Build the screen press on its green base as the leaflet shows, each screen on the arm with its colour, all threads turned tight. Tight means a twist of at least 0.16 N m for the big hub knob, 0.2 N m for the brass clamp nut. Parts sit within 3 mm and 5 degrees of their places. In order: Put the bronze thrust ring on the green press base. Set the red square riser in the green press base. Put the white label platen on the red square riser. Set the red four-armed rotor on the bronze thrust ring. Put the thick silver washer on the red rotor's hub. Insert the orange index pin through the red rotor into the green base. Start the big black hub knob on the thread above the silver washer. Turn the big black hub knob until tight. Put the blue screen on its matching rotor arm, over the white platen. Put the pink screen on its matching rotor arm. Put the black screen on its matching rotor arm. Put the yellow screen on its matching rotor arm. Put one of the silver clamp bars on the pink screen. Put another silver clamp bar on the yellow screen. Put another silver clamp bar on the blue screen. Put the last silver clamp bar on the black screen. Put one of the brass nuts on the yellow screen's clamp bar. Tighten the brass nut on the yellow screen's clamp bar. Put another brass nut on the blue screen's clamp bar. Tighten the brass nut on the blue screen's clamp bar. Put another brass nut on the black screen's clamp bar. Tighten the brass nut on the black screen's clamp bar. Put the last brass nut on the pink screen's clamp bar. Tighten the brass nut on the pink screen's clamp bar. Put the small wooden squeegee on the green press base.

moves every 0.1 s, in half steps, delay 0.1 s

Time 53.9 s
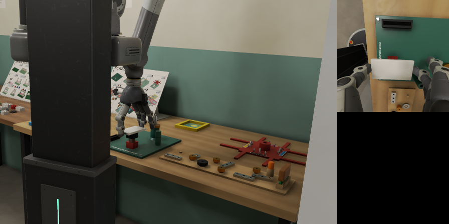C513 R469592575499600500557500582104t500434676i530595676m500561678r470595676e493427580

R500510500
R500510500
R500512500
R500510500
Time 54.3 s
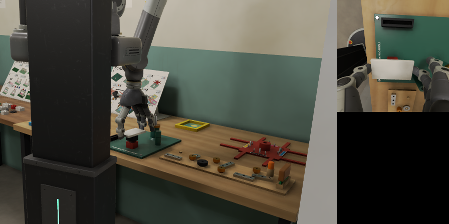C513 R469594575499600500556500583104t500434676i530595676m500561678r470595676e495430581

R500506500
hold
hold
R500500500
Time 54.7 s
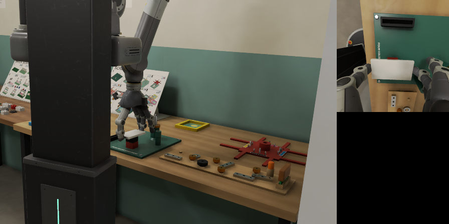C513 R469595575499600500557500583104t500434676i530595676m500560678r470595676e496431581

hold
hold
hold
R500500500
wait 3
Rt500516501m500476499
Rt500506500m500491500
Rt500499500m500501500
Rt500498500m500502500
Rt500497500m500503500
hold
hold
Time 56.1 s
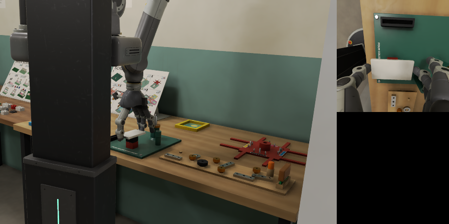C513 R469595575499600500557500583109t500431676i530595676m500563678r470595676e496431581

Rt500498500i500502499m500502500r500502499
R500498500t500497500i500515492m500507500r500515492
R500486500i500517491r500520489
R500472500t500499500i500516490r500519488
R500468500i500513490r500515489
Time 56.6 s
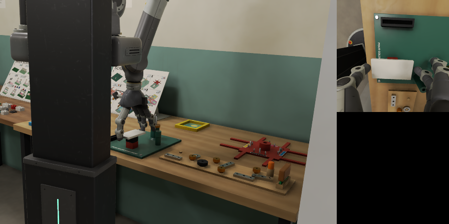C513 R469594575499600500556500583119t500428676i530607670m500570678r470608670e495430581

R500472500i500511491r500510492
R500484500i500509492r500507494
R500494500i500506495
Rt500499500
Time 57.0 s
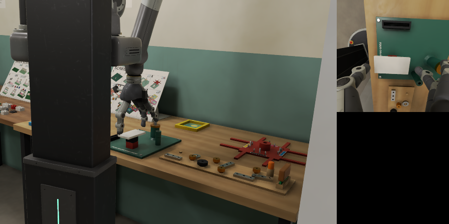C513 R469588575499600500557500582120t500427676i530621659m500571678r470623659e491423578

Rt500499500
hold
Rt500497501i500496504m500503501r500496504
Rt500491501i500486511m500509501r500486510
Rt500487501i500475517m500513501r500475517
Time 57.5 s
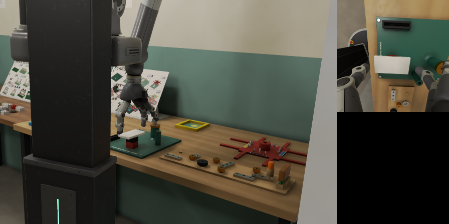C513 R469588575499600500556500583125t500425676i530623659m500573678r470623659e491423578

Rt500488501i500475516m500514500r500474516
Rt500489499i500479511m500510499r500480511
hold
hold
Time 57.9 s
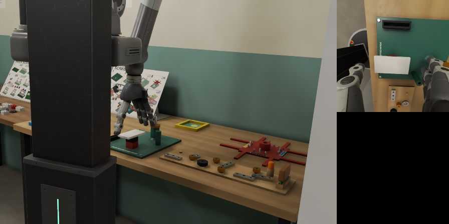C513 R469588575499600500556500583152t500410677i530594677m500589678r470594677e491423578

hold
R508466500t500503500i500496500m500497500r500496500
R521436500t500512500i500488500m500488500r500487500
R551444504t500512500i500489500m500488500
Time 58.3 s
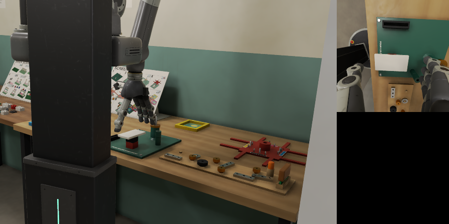C513 R470583575499600500557500582152t500410676i530587679m500587678r470588679e489419577

R585470507499498498500t500510499i500490499m500489499r500490499
R605494511t500507499i500490499m500489499r500490499
R605506511t500506500i500489500m500489500r500489500
R602510508t500506500i500488500m500487500r500488500
